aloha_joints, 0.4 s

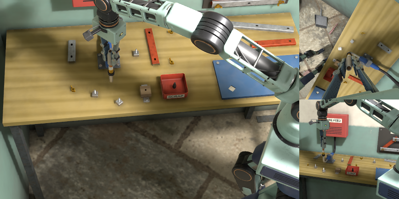R joints -8 57 -24 53 21 74 91, 686 -32 998, -1 0 -100, 97 -23 -1, 21. Torso joints 404. Camera 192 936 2342, 19 -53 -83, -92 -39 4
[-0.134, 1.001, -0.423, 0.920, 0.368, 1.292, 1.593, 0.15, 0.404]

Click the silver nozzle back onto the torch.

[-0.135, 1.015, -0.418, 0.942, 0.371, 1.256, 1.589, 0.00, 0.404]
